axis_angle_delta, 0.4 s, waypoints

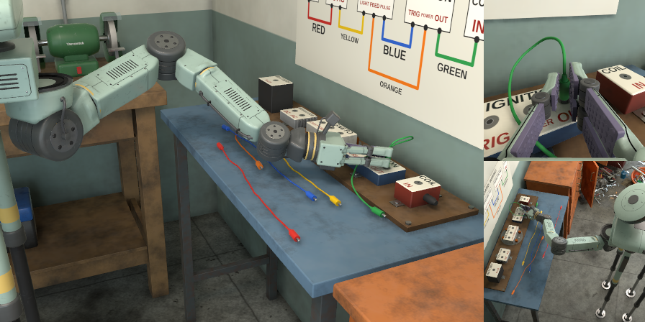R 921 -180 74, 93 -35 -13, -35 -94 0, 11. Base. Camera 270 -1101 542, 30 86 -41, 94 -33 -1

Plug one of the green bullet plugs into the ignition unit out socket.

position: 0.1 0.1 -1.9; rotation: 0.29 0.96 -0.01 2.6; gripper: 0.0
base: 0.0 0.0 0.0
